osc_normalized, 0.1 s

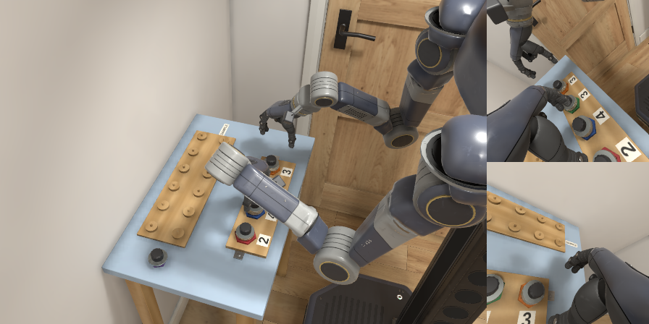R 435 -172 122, 0 0 -100, 92 -39 0, 80, tips 15 -1 124, 24 94 126, 7 94 125, -10 40 66, -21 39 60. L 436 51 124, 0 0 -100, 14 99 0, 80, tips 15 1 124, 23 -94 126, 6 -94 125, -10 -41 66, -22 -39 59. Base. Camera 257 710 935, 21 -67 -72, -95 -30 0

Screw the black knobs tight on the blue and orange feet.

[-0.008, -0.028, 0.052, 0.000, -0.002, 0.057, -0.66, 0.000, 0.000, 0.000, 0.000, 0.000, 0.000, 0.000, 0.000, 0.000, 0.000, 0.000, 0.000, 0.000, 0.000, 0.000, -0.013, 0.026, 0.050, 0.013, -0.001, 0.053, -0.66, 0.000, 0.000, 0.000, 0.000, 0.000, 0.000, 0.000, 0.000, 0.000, 0.000, 0.000, 0.000, 0.000, 0.000, 0.000, 0.000, 0.000, 0.000]
